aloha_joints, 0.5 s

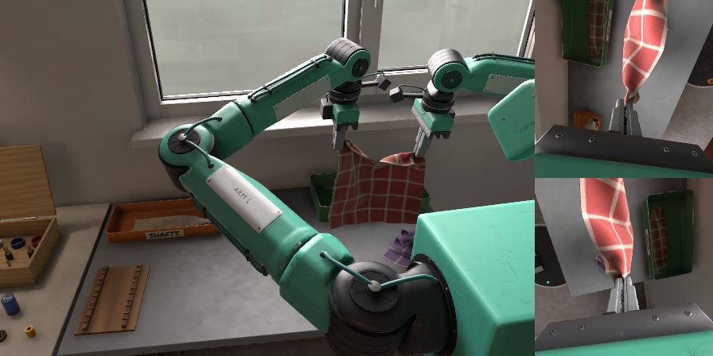R joints 106 27 -85 103 98 -92 -11, 560 -51 314, 17 7 -98, 99 -5 16, 2. L joints 105 36 -79 102 97 -103 -25, 575 146 351, 17 0 -98, -98 5 -17, 2. Torso joints 578. Base. Camera -316 417 829, 85 -10 -52, -14 -99 -4
[1.830, 0.632, -1.376, 1.784, 1.688, -1.796, -0.445, 0.02, 1.848, 0.479, -1.482, 1.791, 1.709, -1.614, -0.200, 0.02, 0.578, 0.000, 0.000, 0.000]

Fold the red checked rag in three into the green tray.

[1.829, 0.628, -1.377, 1.775, 1.681, -1.793, -0.450, 0.02, 1.846, 0.479, -1.483, 1.783, 1.704, -1.613, -0.208, 0.04, 0.578, 0.000, 0.000, 0.000]
